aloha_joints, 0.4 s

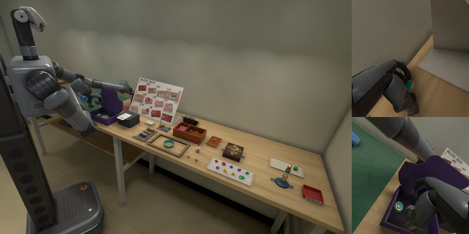R joints 28 -1 -76 110 -8 -98 67, 342 194 99, 0 5 -100, 95 32 2, 19, tips 17 21 108, 26 71 109, 6 44 75, -13 40 66. L joints 39 44 -44 66 42 -44 33, 720 329 -1, 2 -4 -100, -100 -5 -2, 25, tips 18 -18 108, 27 -75 109, 6 -44 75, -13 -40 67. Torso joints 677. Base. Camera 111 -1121 670, 53 72 -45, 82 -56 7
[0.686, 0.772, -0.772, 1.159, 0.733, -0.770, 0.583, 0.26, 0.018, -0.018, 0.108, 0.027, -0.075, 0.109, 0.006, -0.044, 0.075, -0.013, -0.040, 0.067, 0.495, -0.012, -1.323, 1.921, -0.135, -1.711, 1.169, 0.20, 0.017, 0.021, 0.108, 0.026, 0.071, 0.109, 0.006, 0.044, 0.075, -0.013, 0.040, 0.066, 0.677, 0.000, 0.000, 0.000]

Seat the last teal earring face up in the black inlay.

[0.685, 0.777, -0.769, 1.169, 0.732, -0.776, 0.586, 0.19, 0.018, -0.022, 0.108, 0.027, -0.071, 0.109, 0.006, -0.044, 0.075, -0.013, -0.040, 0.067, 0.495, -0.012, -1.324, 1.921, -0.135, -1.711, 1.169, 0.21, 0.017, 0.021, 0.108, 0.026, 0.071, 0.109, 0.006, 0.044, 0.075, -0.013, 0.041, 0.066, 0.677, 0.000, 0.000, 0.000]
